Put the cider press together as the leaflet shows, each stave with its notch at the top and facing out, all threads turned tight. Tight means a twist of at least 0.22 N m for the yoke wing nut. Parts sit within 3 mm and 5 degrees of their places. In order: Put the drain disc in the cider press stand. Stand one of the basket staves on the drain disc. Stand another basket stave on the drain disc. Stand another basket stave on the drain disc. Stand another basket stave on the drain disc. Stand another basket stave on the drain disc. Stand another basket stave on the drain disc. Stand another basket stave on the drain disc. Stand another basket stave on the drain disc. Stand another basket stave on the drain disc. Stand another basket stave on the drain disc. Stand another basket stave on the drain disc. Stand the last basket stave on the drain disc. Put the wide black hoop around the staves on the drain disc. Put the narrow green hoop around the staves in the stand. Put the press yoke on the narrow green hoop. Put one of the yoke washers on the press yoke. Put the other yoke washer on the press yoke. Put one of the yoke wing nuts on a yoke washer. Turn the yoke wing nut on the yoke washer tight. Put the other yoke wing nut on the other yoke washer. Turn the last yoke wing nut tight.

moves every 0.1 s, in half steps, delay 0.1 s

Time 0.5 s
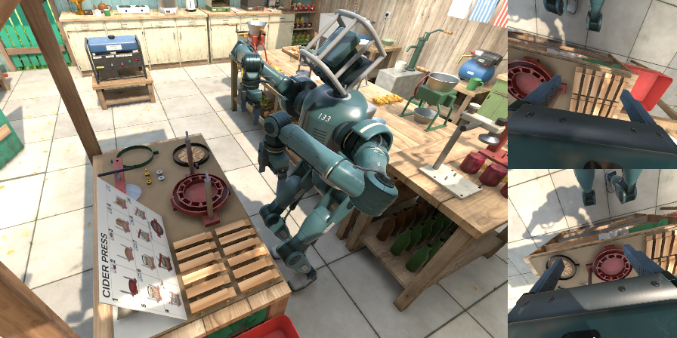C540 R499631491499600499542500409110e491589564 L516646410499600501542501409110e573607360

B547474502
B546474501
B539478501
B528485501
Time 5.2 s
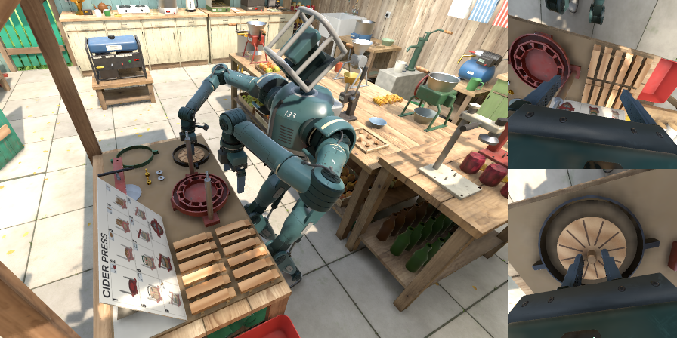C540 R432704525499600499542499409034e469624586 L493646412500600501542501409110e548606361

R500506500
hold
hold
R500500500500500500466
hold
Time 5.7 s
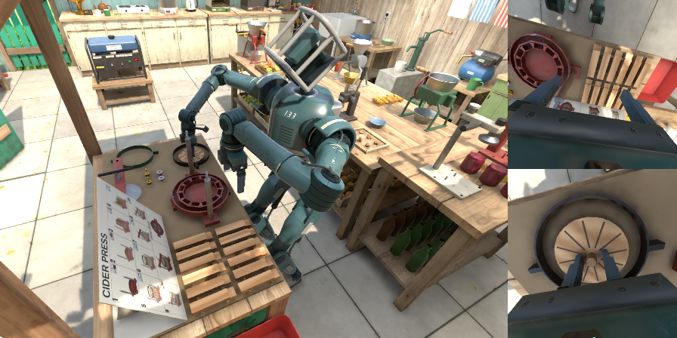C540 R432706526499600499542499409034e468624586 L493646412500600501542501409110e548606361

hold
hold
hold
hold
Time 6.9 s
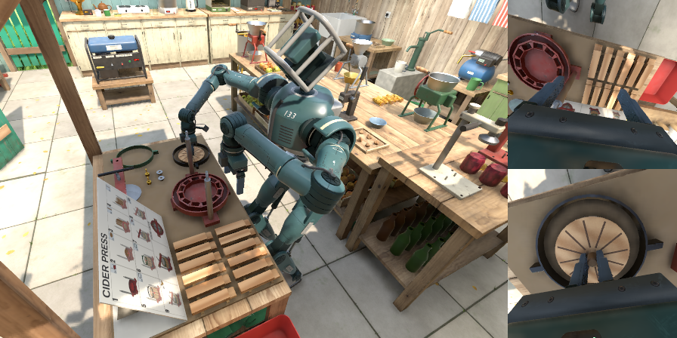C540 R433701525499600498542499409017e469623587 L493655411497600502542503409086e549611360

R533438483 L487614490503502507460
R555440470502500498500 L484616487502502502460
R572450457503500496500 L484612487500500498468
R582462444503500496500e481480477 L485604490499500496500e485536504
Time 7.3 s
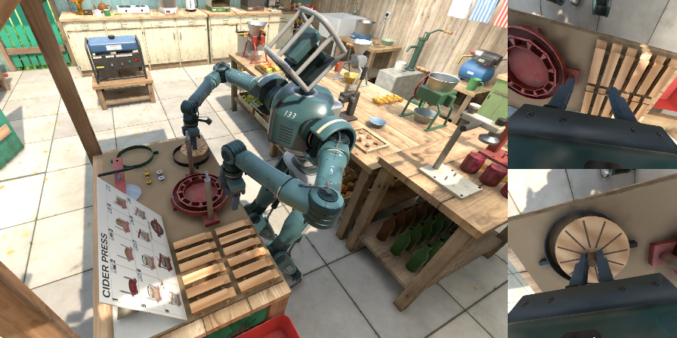C540 R442690521500600500542499409017e470620588 L490676409495600503541505409055e550623359

R583476434 L489588492497500495500
R581482426502500498500 L493574495497500495500
R574488418501500496500 L496552497499500496500
R565490411e451482415 L498532498498500498500
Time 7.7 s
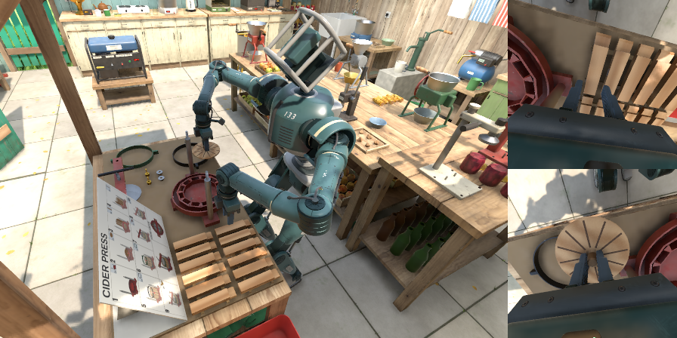C540 R459685506502600502542501409017e462617576 L488695408499600501541502409036e546628360

R551494405e452484395 L500514500
R536496398e457486388
R521500392e465490385
R505502391498500502500
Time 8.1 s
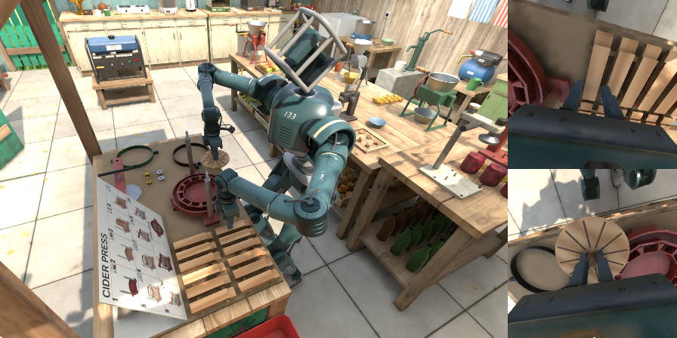C540 R469684482503600502542500409017e453613553 L488698408499600501541501409036e546630360

R489504393
R473506401498500502500
R463510413498500502500
R457512426497500504500
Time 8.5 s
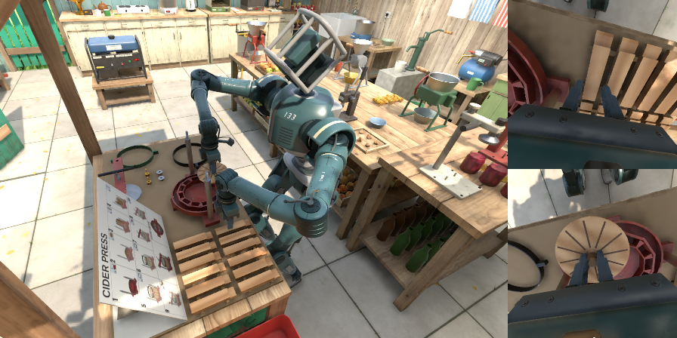C540 R466685463502600501542500409017e450615532 L488697408499600501541501409036e546630360

R459518441497500504500
R462522456497500504500
R472522473
R482516485498500502500
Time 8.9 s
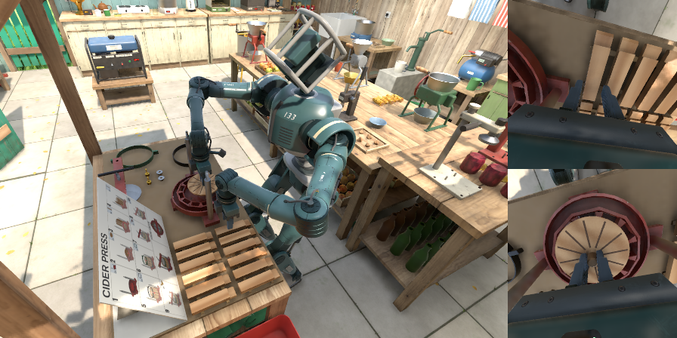C540 R458689451501600500542500409017e451619524 L488697408499600501541501409036e546630360

R493510493
hold
hold
hold
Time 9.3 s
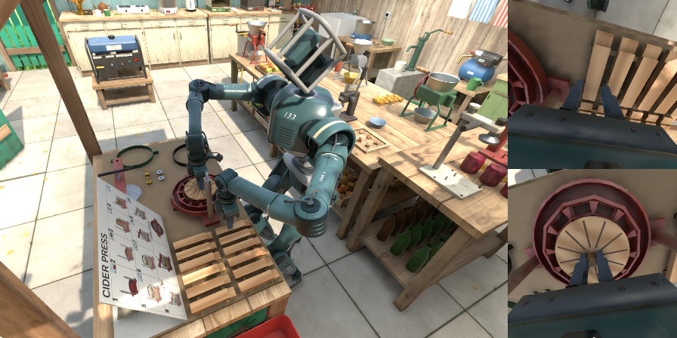C540 R457691450500600499542499409017e451620523 L488697408499600501541501409036e546630360

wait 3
R498500502
R498504502
R498508502500500498500
R498510500
R498510500
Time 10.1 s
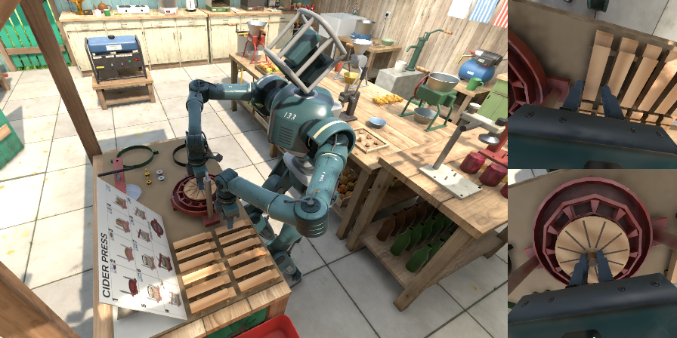C540 R456692450501600499542499409017e451620523 L488697408499600501541501409036e546630360

R500510500
hold
R500502500
hold
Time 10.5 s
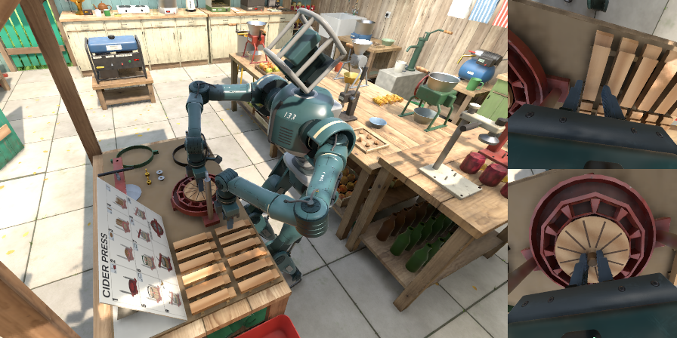C540 R456694450501600499542499409017e451621523 L488697408499600501541501409036e546630360

hold
R500504500 L500506498
R500510500 L502516498
R500516500 L502530498
R500520500500500500515 L502540498
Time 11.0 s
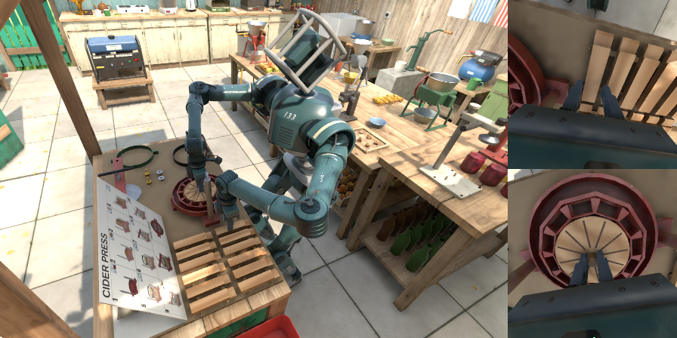C540 R456696450501600499542499409017e451622523 L488701407499600501541501409036e546631360

R500518500 L502540500
R500510500 L502532500
L500518500
L500508500500500500484
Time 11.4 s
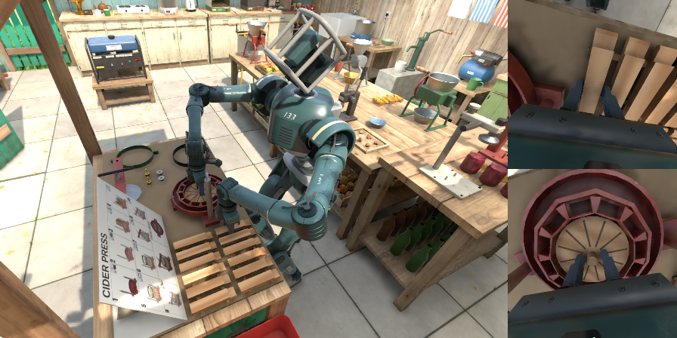C540 R456698450501600499542499409032e451624522 L488707407499600501541501409036e546634361

R502496500
R500488500
R498468500498508498500
R498448502497520493495e498474510
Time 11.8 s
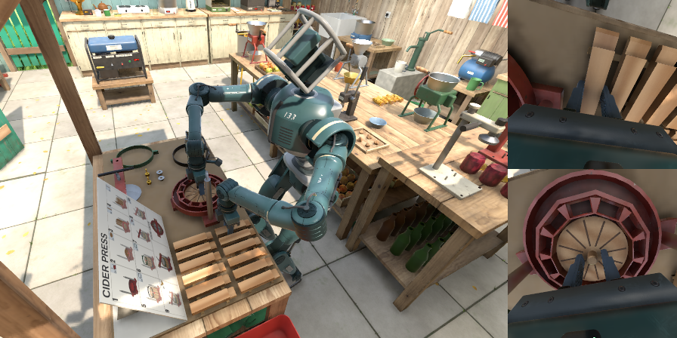C540 R456695450502600499540498408032e451622523 L488708407499600501541501409029e546634361

R491430503497544483500e499466522
R485418504498568475500e498474526
R480408511501584468500e498476536
R479398517504588464500
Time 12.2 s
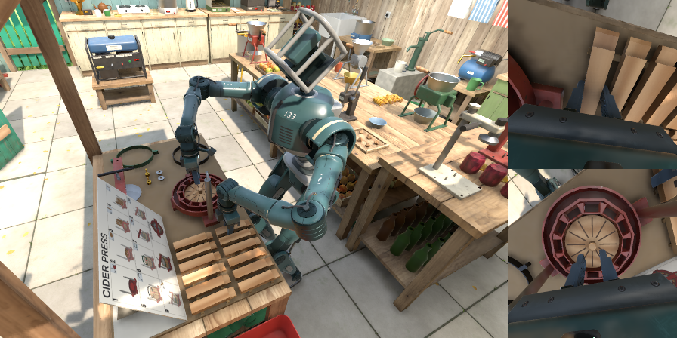C540 R453678451517598493496494400027e450616529 L488708407499600501541501409029e546634361

R476390523506590460500
R478390525511588457500
R478388527517584456500
R482392527519578454500
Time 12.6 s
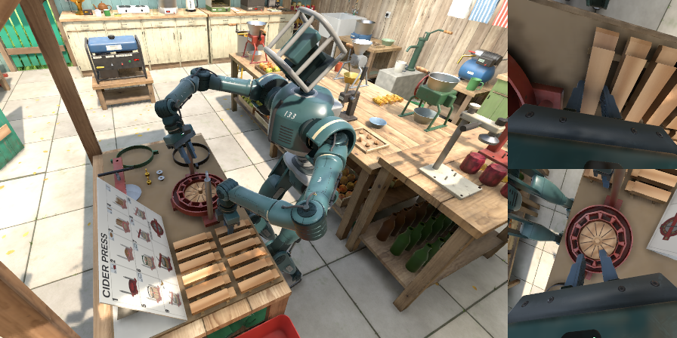C540 R449654457539590482436512424027e451610537 L488708407499600501541501409029e546634361

R484400526521572455500e509468522
R486412522521564459500
R491428517520552463500
R496446514517542468500
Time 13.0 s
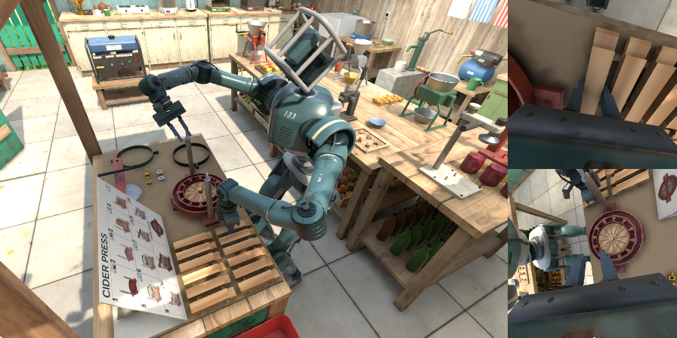C540 R446634462555579472418544464027e453604541 L488708407499600501541501409029e546634361

R499468508511528480500
R499484504508514489500
R500494500503504494500
hold
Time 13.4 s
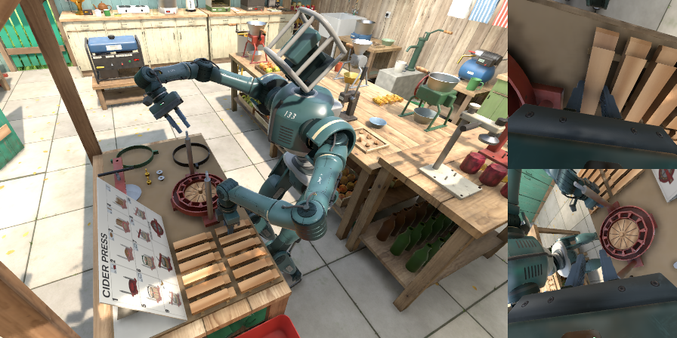C540 R446629463559574469419555478027e453603542 L488708407499600501541501409029e546634361

R500502500500500500500
hold
L500498500
L500490500
L500478502500498500500
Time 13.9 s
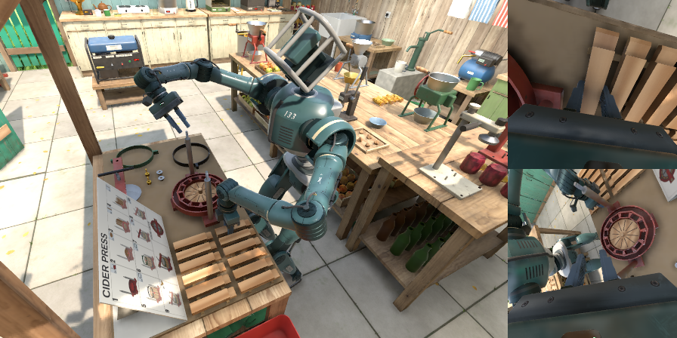C540 R446629463559574469419555478027e453603542 L488707407499600501541501409029e546634361

L506462513498488502500
L512448528495472505500
L516442553494450515500
L516440577495430521500
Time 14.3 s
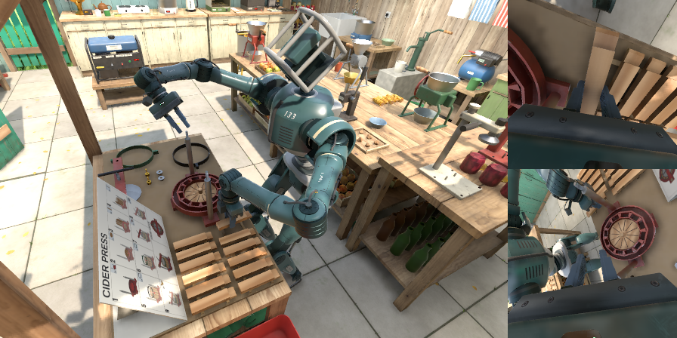C540 R446630463559574469419555478027e453603542 L491695416492600496564502423029e545630361

L502432589497420530500
L484424589502416537500e429476537
L463418579510416542500
L449414567515418547500
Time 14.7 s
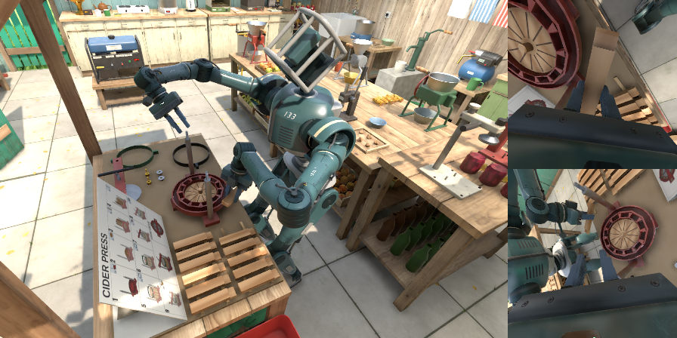C540 R446630463559574469419555478027e453604542 L488681432473596489592522467029e531626368

L441414553521424550500
L434414544526428553500
L432418536530434555500
L435424528532440556500
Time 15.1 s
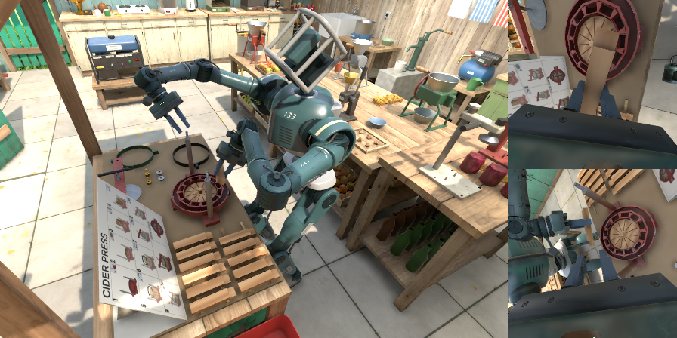C540 R446629463559574469419555478027e453604542 L473661443443580483575560528029e520622378

L440432521534450554500
L449442514535458550500e485490520
L460454510532466543500e490482515
L468464507527474537500e494474509
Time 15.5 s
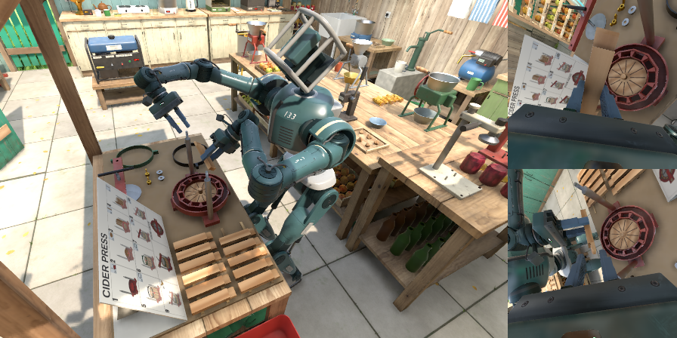C540 R446629463559574469419555478027e453603542 L463649446424562480539569561029e516620382

L479478505518484525500e497478508
L489488502510492514500e499482504
L498496500505496505500e502488500
hold
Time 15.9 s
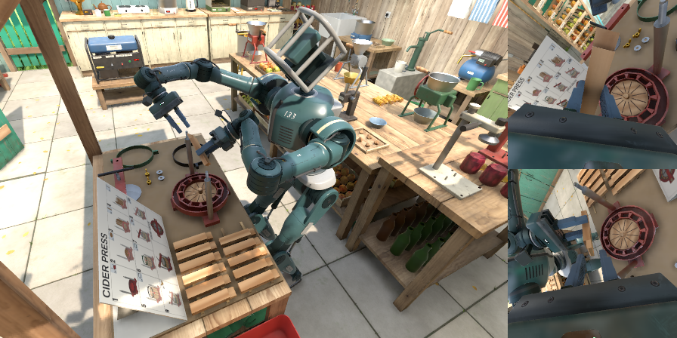C540 R446630463559574469419555478027e453604542 L461647446420556479529567568029e516616383

hold
hold
L500500500
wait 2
R506504499
R511508498
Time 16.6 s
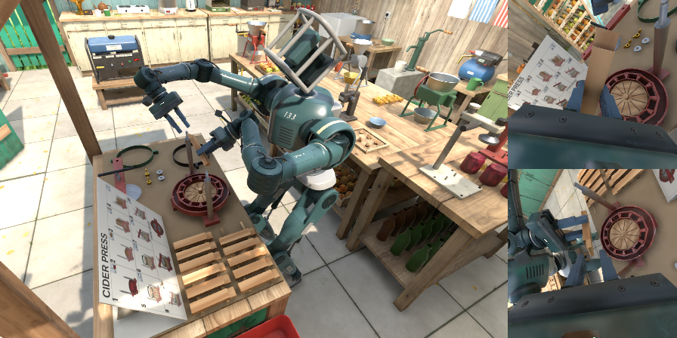C540 R446630463559574469419555478027e453604542 L460647446420556479529567568029e516616383

R519514495
R524520492
R524524492502500500500e499500506
R519522493
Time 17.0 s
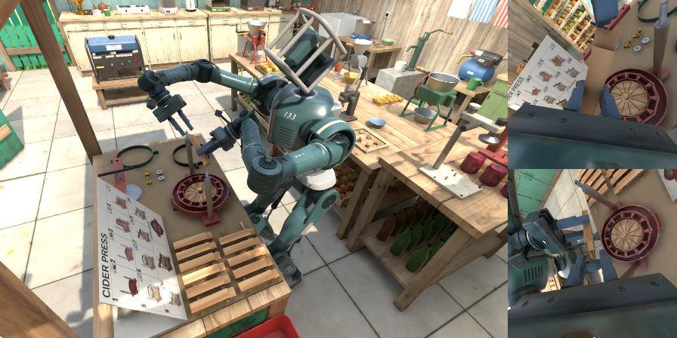C540 R451634461559575470419555478027e453605543 L460647446420556479529567568029e516616383

R513514494
R507508497
hold
hold
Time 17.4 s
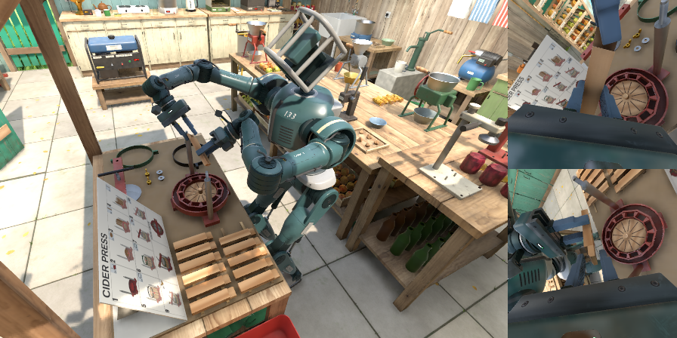C540 R453636461559575470419555478027e453605544 L461647446420556479529567568029e516615383

R500500500500500500473
hold
hold
hold
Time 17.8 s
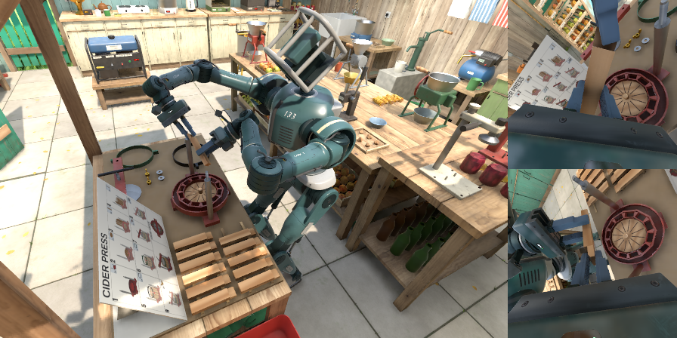C540 R452636461559575470419555478009e453605544 L461647446420556479529567568029e516615383

hold
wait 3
L498500500500500500510
L498500500500500500509
hold
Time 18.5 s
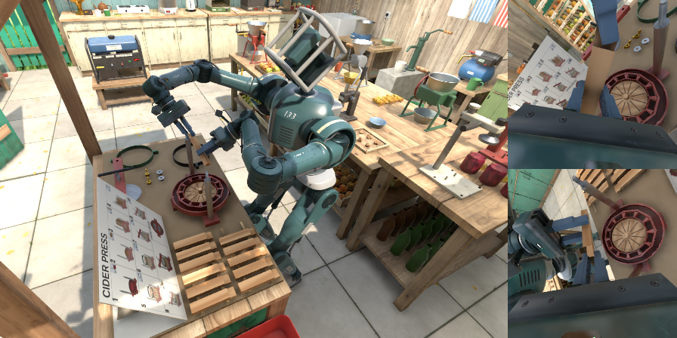C540 R453636461559575470419555478009e453605544 L460647446419555480529567568035e516615383

hold
R500500500498498500500 L506498501
R500500500498496502500 L514492502498500498500e499488504
R500504502490484511500 L527482494495504491500e511472492
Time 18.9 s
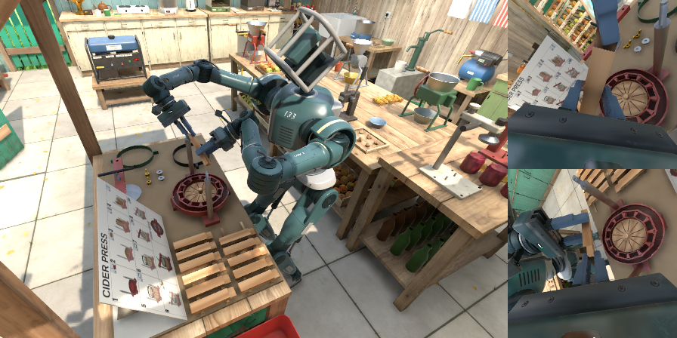C540 R453636461559575470419555477009e452605543 L461647446420556479529567568038e516615383

R497506506478466525500 L542474478491510482497e531464472
R498512512470450538500 L547472449485520469500
R500518514464434547500 L546478416478530458500
R500520514464426551500 L537490392477536454500
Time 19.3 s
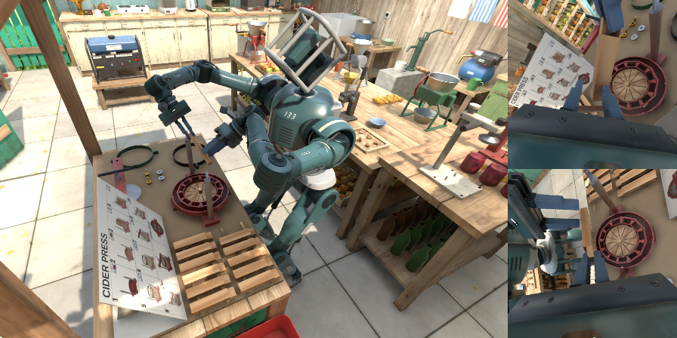C540 R452638462551581472421531447009e453606546 L469641439428567482548567558035e528608373

R499524516467424554500e504502527 L527504383477540454500
R499528516473424556500e504500525 L515518381479544456500
R498532516477424557500e504502525 L506530382478548458500
R494534511485428558500 L500544387480552462500
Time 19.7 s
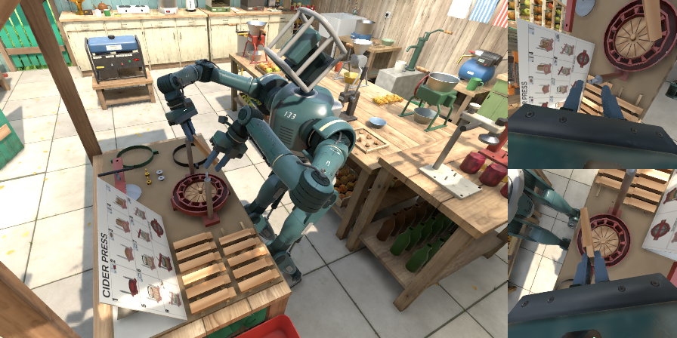C540 R452645466526593475467484407009e453607551 L474644411451587489584550523035e549611360

R490538511491432559500 L491554391481556465500
R491540507497440558500 L486566399483558467500
R489540506503448559500 L480576408485560467500
R487538504505460556500 L475586417487564470500
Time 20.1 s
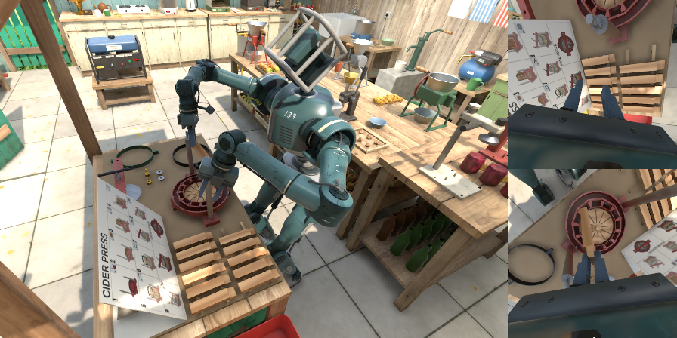C540 R450653468493597477520479404009e454608554 L472658389471596495594528480035e554618358

R488534502506470550500 L471594427488568472500
R490530500507480544500 L471600437490568476500
R492526501506488537500e500488486 L471600451493568479500
R494518501504492527500e500492488 L475594464495566481500
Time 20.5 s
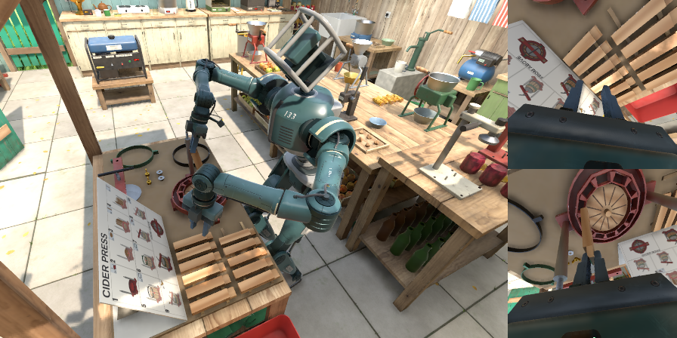C540 R448660468464591479540495408009e454607553 L466679375488599499576509436035e546625360

R496510501501496516500 L482590475497562483500
R498504500501498508500 L486576486498554488500
R500502500 L491560493500542490500
L496536497499526494500
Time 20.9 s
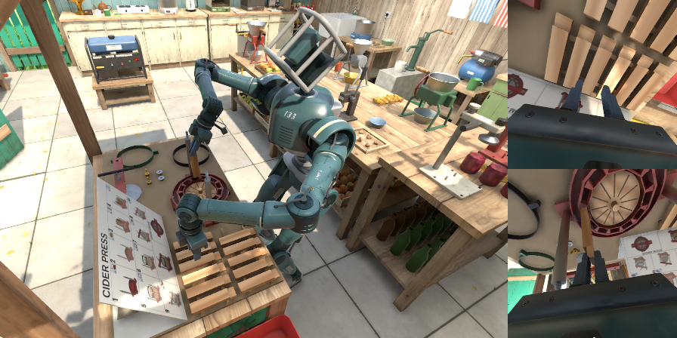C540 R447662468457588479542499409009e453607552 L463695370498600501546501411035e538631364

L498516500498512498500
L500504500500504500500
L500500500
hold
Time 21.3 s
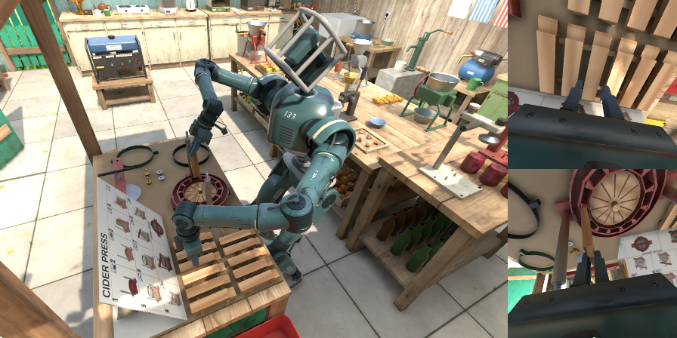C540 R447662468457588479542499409009e453607552 L463697370500600501541501409035e537632365

hold
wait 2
R498502498500502502500 L500508500
R496504497 L500516500
R496508497499500504500 L500530500
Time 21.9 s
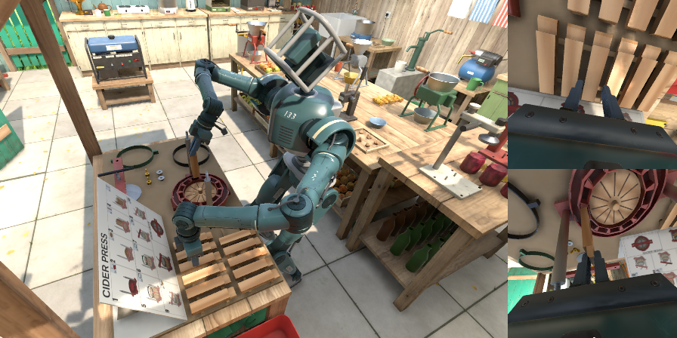C540 R447662468456588479541499409009e453607551 L463699370500600501541501409035e537633365

R496512497 L500540500
R498514500500500502500 L502540500
R500514500 L500532500
R500510500 L500518500
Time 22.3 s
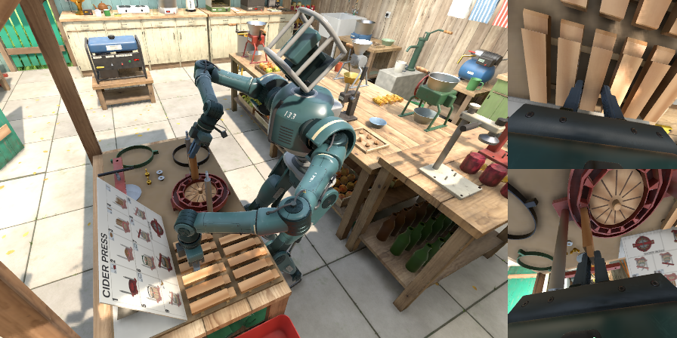C540 R446665467455587479541499409009e453608551 L463707370500600501541501409035e537636366

hold
R500502500
L500500500500500500485
hold
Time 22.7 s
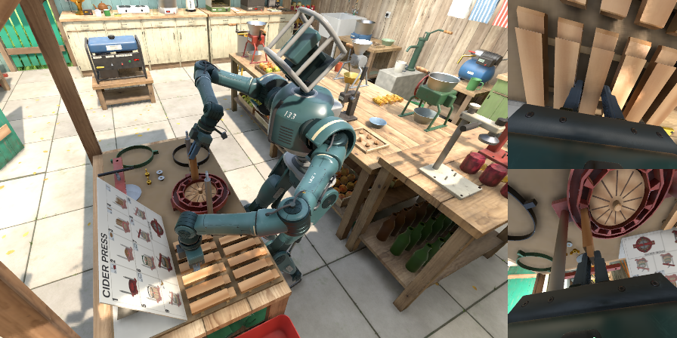C540 R446666467455587479541500409009e453609551 L463708370500600501541501409033e536636366

hold
hold
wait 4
R500504500 L500490500
R500510500 L498476500
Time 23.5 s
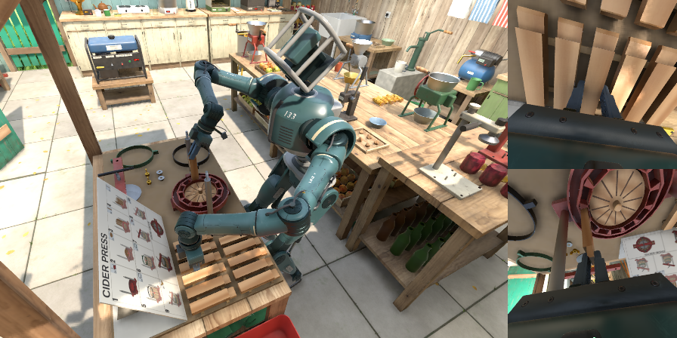C540 R446666467455587479541500409009e453609551 L463707370500600501541501409029e537636366

R502516500 L494454497508494503500
R502520500500500500510 L491436493517486507500
R502516500 L480418483531476511500
R500508500 L469404479545466513500
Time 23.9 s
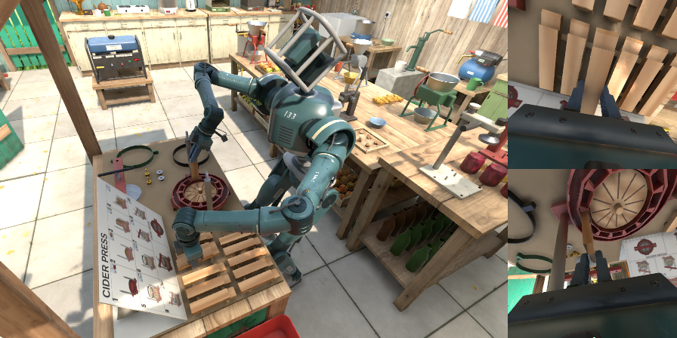C540 R446669467455587479541500409019e452611550 L460694368494599513550514414029e539632364

L457400493553462508500
L451400519556462503500
R502494502 L454416560552468494500
R504482501498502500500 L465434592547476487500
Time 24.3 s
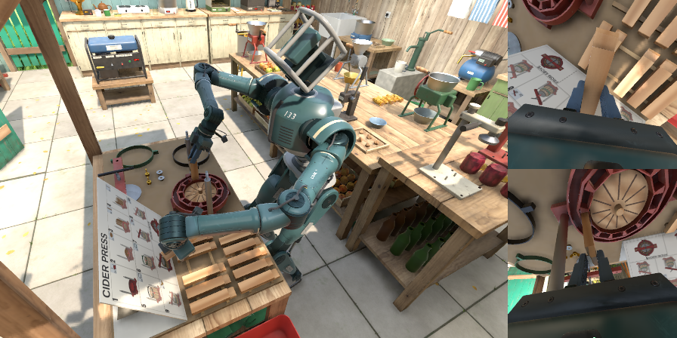C540 R446669467455587479541499409019e452611550 L450672375484585550571545446029e532629368

R509458495493512495500 L476452616544482481500
R516436486485526490508 L484466625540488476500
R523418467473542482500 L494478631537494471500e472510524
R528412452466554474500 L500484630533498469500
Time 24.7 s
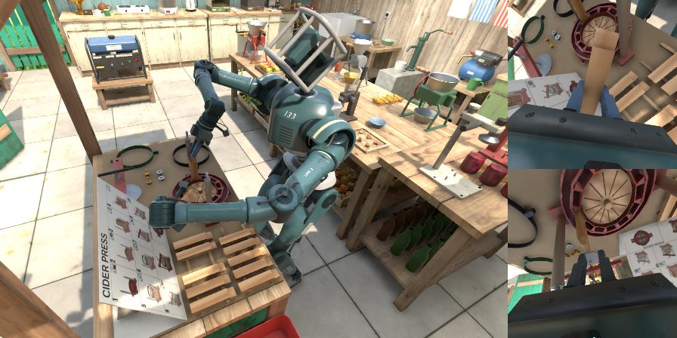C540 R450654463459588476518482403027e453606549 L447665402494569572583543465029e526631373

R529414446465556468500e504468464 L502486628530502466500
R528422450469552467500e505468468 L505490624526504466500
R523434459474542470500 L508492619524508465500
R515450470480532475500 L510494607522510465500
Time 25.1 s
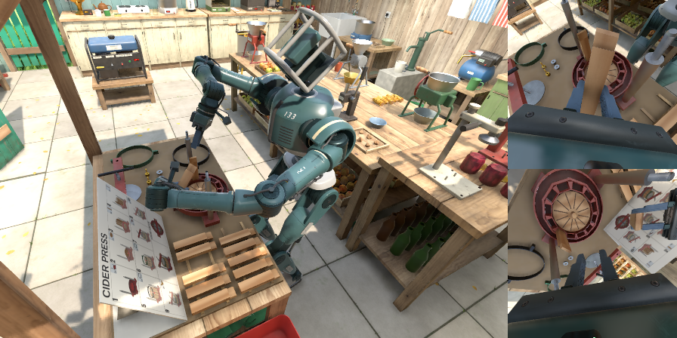C540 R456639453470590469478462410027e454600542 L448663428513553584591527468029e518635382

R507472483488520484500 L508496590519512467500
R503488492493510493500 L507496574517512472500
L506498550511508480500
L504498525506506489500
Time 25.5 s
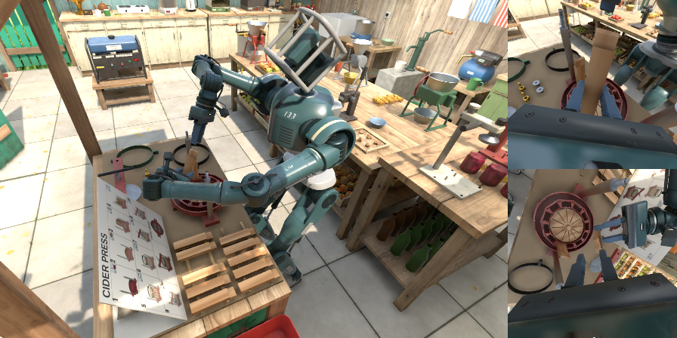C540 R457636451473590467470459414027e454599541 L450662442528541587592514464029e510638393

L503500509503502494500
L500500502
R500500500
hold
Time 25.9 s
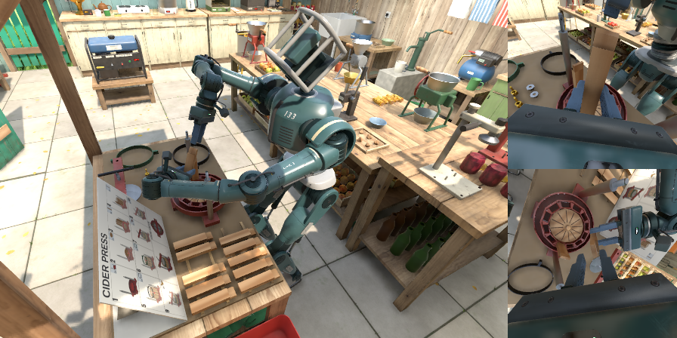C540 R457636451472590467470459414027e454599541 L450662443529539587592512463029e509638395

hold
hold
hold
R496504497
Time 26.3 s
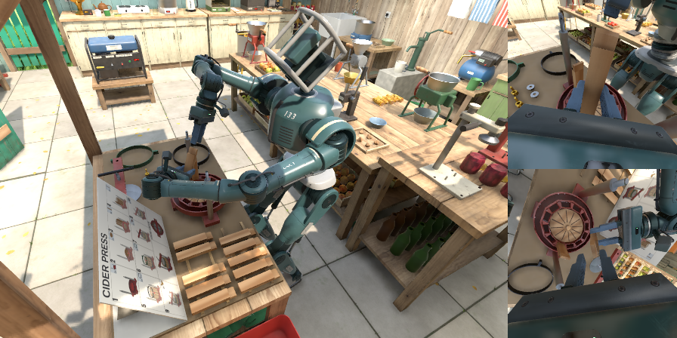C540 R457636451472590467470459414027e454599541 L450662443529539587592512463029e509638395

R495510493
R491520491500500498500 L500500500
R490528486
R490532486
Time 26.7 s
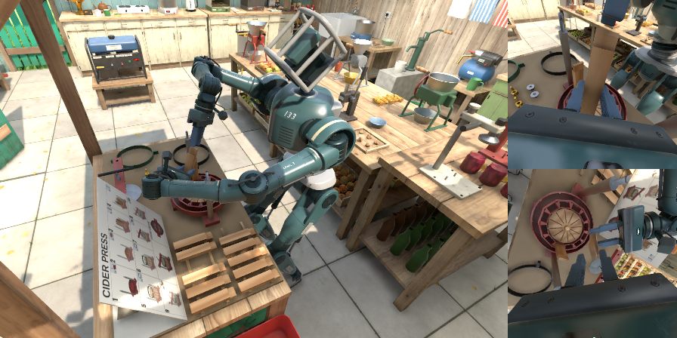C540 R455640449473591467470460414027e453601539 L450662443529539587592512463029e509638395

R492528489
R493520495
R496510497
hold
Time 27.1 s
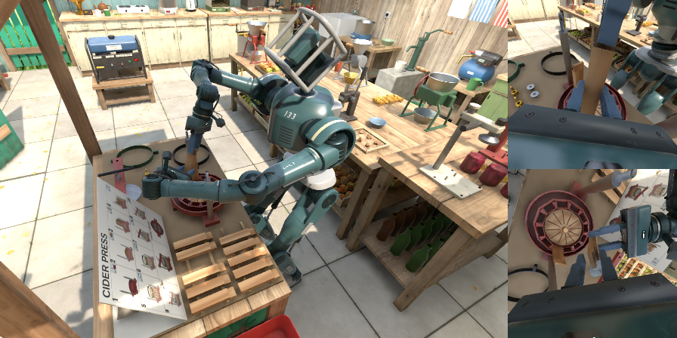C540 R454644448473591467470460414027e453604538 L450662443529539587592512463029e509638395

hold
R500500500502500500473
hold
R500500500500500500500
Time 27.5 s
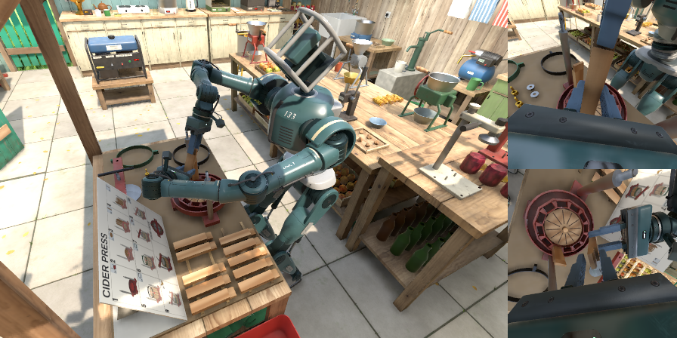C540 R454644448473591468470460413017e453603538 L450662443529539587592512463029e509638395

hold
hold
hold
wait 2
L500500500500500500510
